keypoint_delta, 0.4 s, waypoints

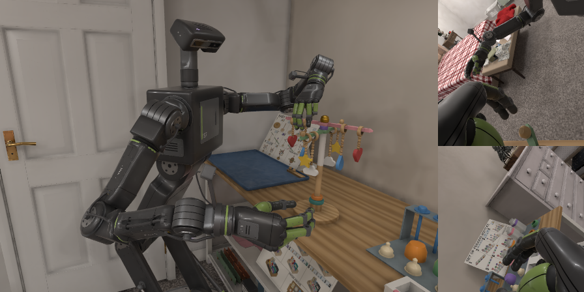R 164 284 537, 84 0 55, 54 8 -83, 30, tips 15 24 125, 24 69 126, 6 69 125, -10 40 66, -22 39 59. L 288 192 968, 5 100 -9, 66 3 75, 53, tips 15 -12 124, 24 -79 126, 6 -80 125, -10 -40 65, -21 -39 59. Base. Camera 1383, 0 27 96, 100 0 0

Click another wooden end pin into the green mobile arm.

R500500500497499504502500497t500500500i500501500m500499500r500500499l500500500 L507497503470502527530500487t500500500i500498500m500498500r500500500l501500501 B500500500
